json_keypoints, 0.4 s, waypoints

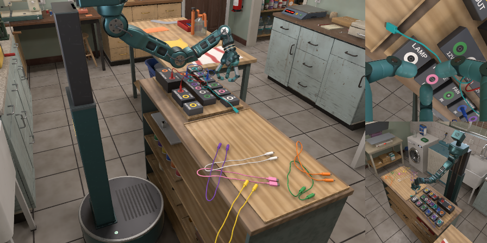R 610 -112 1052, -10 1 -99, -36 93 5, 28, tips 0 -22 136, 19 11 136, -19 11 136. Base. Camera -180 -1329 1717, 34 77 -54, 92 -40 1
{"arm": {"points": [622.4, -114.0, 1171.3, 618.5, -134.5, 1050.8, 601.6, -90.1, 1053.2], "thumb": [0.0, -22.0, 136.3], "index": [19.0, 11.0, 136.4], "middle": [-19.3, 11.2, 136.3]}, "base": [0.0, 0.0, 0.000]}

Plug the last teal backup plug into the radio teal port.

{"arm": {"points": [637.3, -203.6, 1153.1, 638.5, -212.3, 1031.1, 628.5, -166.0, 1037.0], "thumb": [0.0, -22.1, 136.2], "index": [18.7, 10.7, 137.1], "middle": [-19.2, 11.5, 136.2]}, "base": [-0.1, 0.0, 0.000]}
